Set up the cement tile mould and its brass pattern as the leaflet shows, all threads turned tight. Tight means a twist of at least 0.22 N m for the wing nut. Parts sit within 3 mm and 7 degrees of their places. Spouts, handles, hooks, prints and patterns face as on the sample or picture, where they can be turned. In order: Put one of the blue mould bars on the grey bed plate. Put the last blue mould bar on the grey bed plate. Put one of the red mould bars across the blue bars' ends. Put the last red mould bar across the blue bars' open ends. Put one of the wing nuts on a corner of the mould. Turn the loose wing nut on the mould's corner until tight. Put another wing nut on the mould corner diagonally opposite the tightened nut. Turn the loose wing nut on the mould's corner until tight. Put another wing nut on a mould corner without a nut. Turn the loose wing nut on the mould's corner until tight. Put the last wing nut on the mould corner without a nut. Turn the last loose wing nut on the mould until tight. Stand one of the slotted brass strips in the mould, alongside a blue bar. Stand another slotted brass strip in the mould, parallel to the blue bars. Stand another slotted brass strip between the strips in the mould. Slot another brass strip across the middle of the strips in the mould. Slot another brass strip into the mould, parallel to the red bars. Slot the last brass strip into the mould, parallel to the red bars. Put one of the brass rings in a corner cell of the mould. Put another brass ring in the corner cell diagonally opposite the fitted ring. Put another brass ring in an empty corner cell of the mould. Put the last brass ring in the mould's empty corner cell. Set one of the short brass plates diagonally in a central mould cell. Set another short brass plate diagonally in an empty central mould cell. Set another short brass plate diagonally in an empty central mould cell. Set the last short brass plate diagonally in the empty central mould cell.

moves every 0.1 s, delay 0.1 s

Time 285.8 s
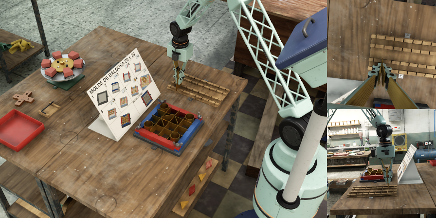C543 R521833675500600500585500448002e567658612

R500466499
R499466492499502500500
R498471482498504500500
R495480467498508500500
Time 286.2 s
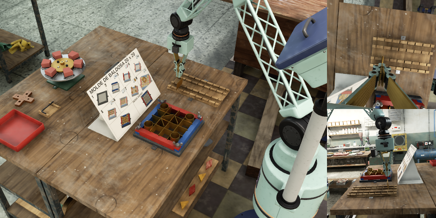C543 R521818673499600501584501446000e572649604

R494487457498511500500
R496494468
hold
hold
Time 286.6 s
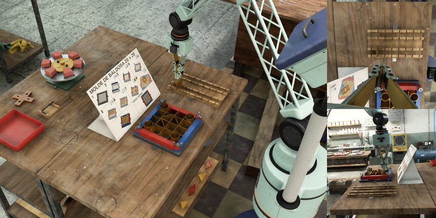C543 R520813659499600500578501438000e572643596

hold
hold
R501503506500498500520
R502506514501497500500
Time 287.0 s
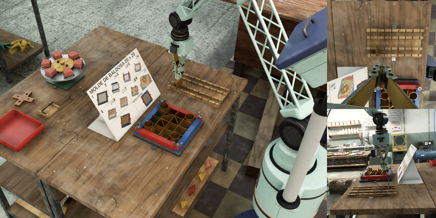C543 R520813660499600499578500438000e572644597

R504510525501494500500
R505513532500493500500
R505517532500493500500
R504520525501494500500
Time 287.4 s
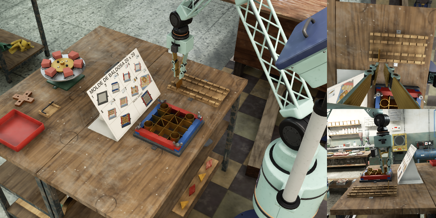C543 R521817669499600499583500444020e572648603

R502518515502496500500
R501514507
R500508501
R500504499
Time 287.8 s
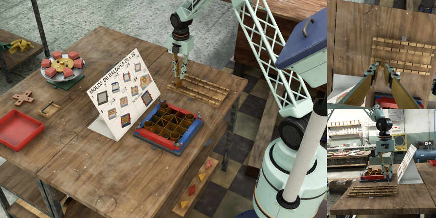C543 R522824676500600499586500449020e570654610

hold
hold
hold
R500509501
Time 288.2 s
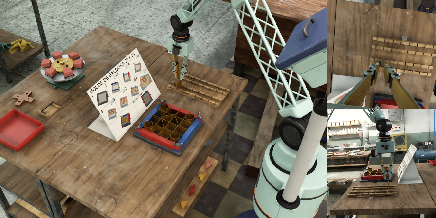C543 R522825676500600500586500449020e570654610

R501518501
R501523501
R500518501
R500510501
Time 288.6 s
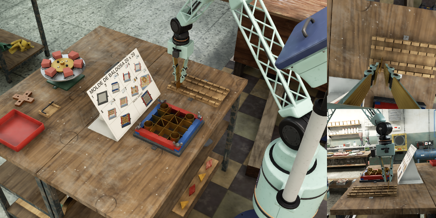C543 R522831676500600500586500449020e568658613

hold
hold
R500499500500500500480
hold
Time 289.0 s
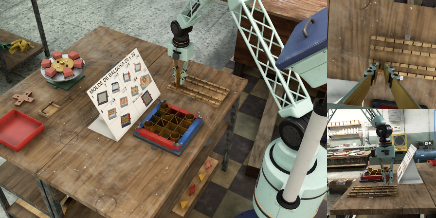C543 R522833676500600500586500449020e567659614

hold
hold
hold
hold
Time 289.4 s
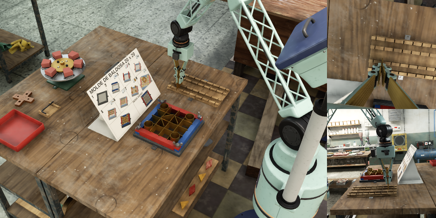C543 R522833676500600500586500449002e567659614

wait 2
R500491500
R500481500
R500469500
R500465498
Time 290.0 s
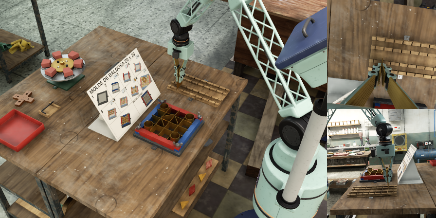C543 R522828676500600500586500449002e569655611

R499465491499502500500
R497471481499504500500
R495480466499508500500
R494487452498512500500
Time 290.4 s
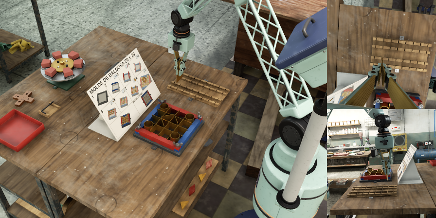C543 R522815671499600500584501445002e573647602

R493494444498513500500
R492497443497513501500
R492499443497514501500
R493500442496514502500
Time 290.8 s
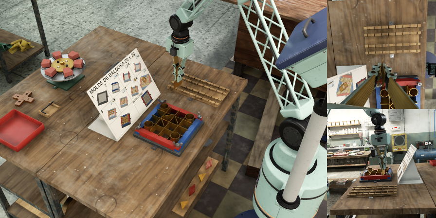C543 R519813649498600500572501430002e572639589

R492500442496514502500
R492500443496514502500
R492499443497514501500
R493500442497514501500
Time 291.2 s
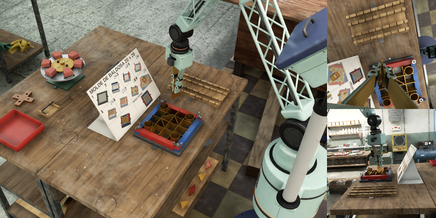C543 R516813625495600498556501417002e571633577

R492500442497514502500
R492500443497513502500
R492499444497513502500
R493501447497513502500
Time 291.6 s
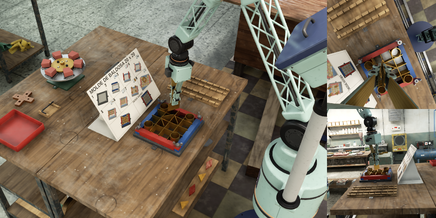C543 R513813602493600499539502408002e570628564

R494504456497511502500
R496508468497507502500
R497512483497504501500
R499514494
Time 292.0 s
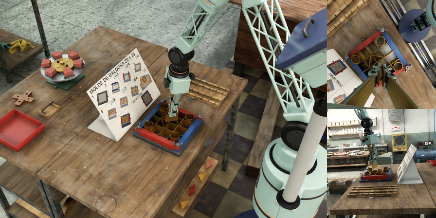C543 R511815585490599499526501403002e567627557

R499511500
R500506501
hold
R500500500
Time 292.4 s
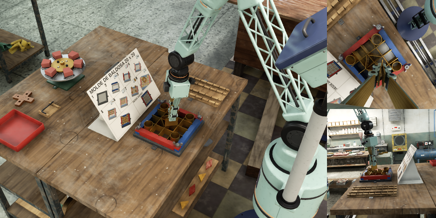C543 R511819585490599497525500403002e565629560

hold
hold
R499502500
R499504500
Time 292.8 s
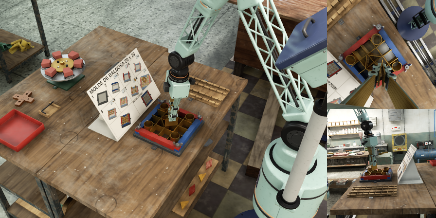C543 R511819584490599497525500403002e565629559

R499505500
R500505500
R502503501
R502502501
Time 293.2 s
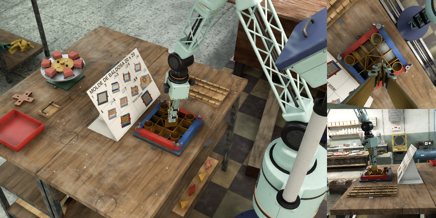C543 R511821584490599497525500403002e563630560

R500502499501500496500
R497503499502500493500
R495505500503500492500
R497507500502500494500
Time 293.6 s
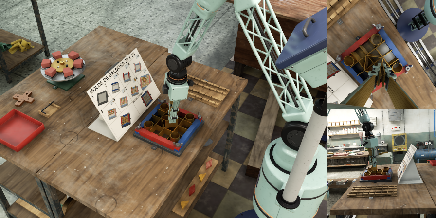C543 R510822584496600499525500403002e559632559

R498510499501500497500
R499513499
R500514500
R500515500
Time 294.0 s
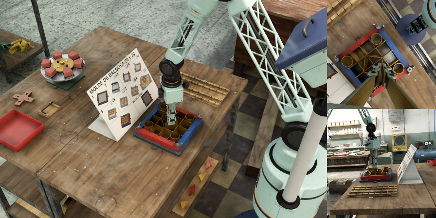C543 R510826584500600500525500403002e554636560

R500511500
R500507500
R500503500
hold
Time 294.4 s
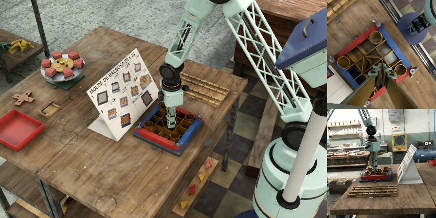C543 R509830584500600500525500403002e552638562

hold
R500500500
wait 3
R500500500500500500514
hold
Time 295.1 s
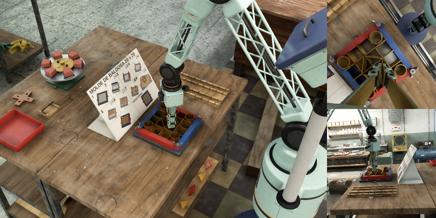C543 R509830584500600500525500403002e552638562

hold
hold
hold
hold
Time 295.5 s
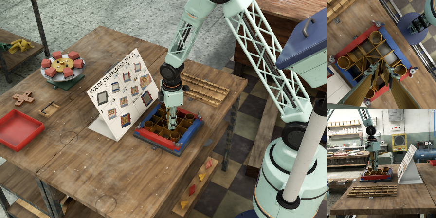C543 R509830584500600500525500403020e552638562

R500497500
R500489500
R501477499
R505463497
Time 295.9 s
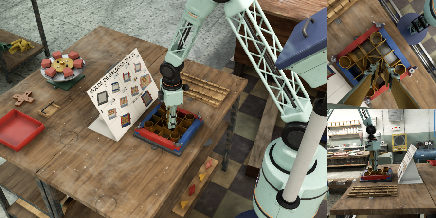C543 R510826584500600500525500403020e555635560

R512455493500500500540
R523455487
R533460482
R539466479
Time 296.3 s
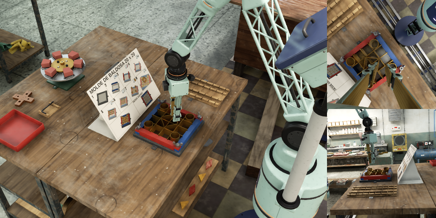C543 R516810581499600500525501403037e568626553

R542469477
R540473478
R534477482
R524484487
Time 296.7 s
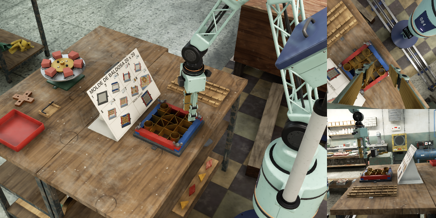C543 R534796571498600501525502403060e592613540

R515491492
R507496496
R503498498
hold
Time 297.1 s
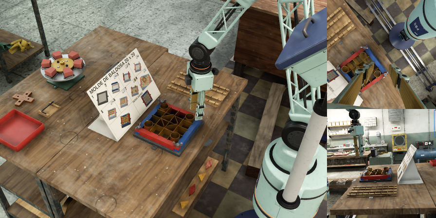C543 R538794569499600500525501403060e597611537

hold
hold
hold
hold
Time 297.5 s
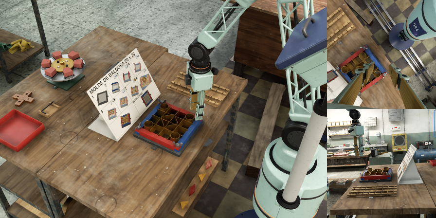C543 R538794569500600500525500403060e597612537

hold
hold
hold
hold
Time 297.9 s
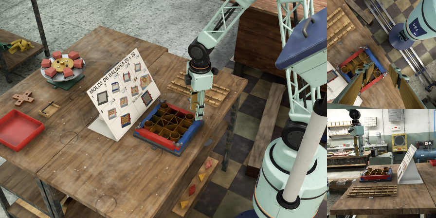C543 R538794569500600500525500403060e597612537

hold
hold
hold
hold
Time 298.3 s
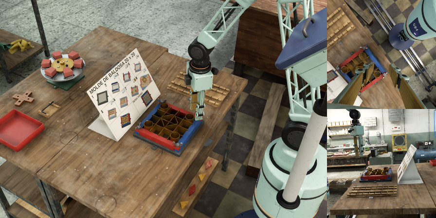C543 R538794569500600500525500403060e597612537

done
